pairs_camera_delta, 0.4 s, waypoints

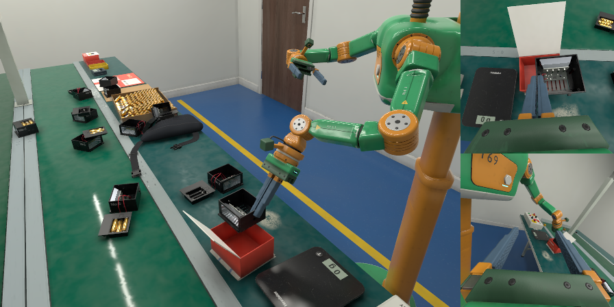R 268 -249 1095, 11 54 -83, -95 -19 -24, 80. L 64 139 800, -48 87 7, -60 -38 70, 2. Camera 640, -4 -87 -49

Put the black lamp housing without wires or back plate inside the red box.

R: position x=+0 y=+0 z=+0 rotation rx=+0.0 ry=-0.1 rz=+0.1 | L: position x=-4 y=+20 z=-33 rotation rx=-0.4 ry=-0.3 rz=+0.0 grip=+1
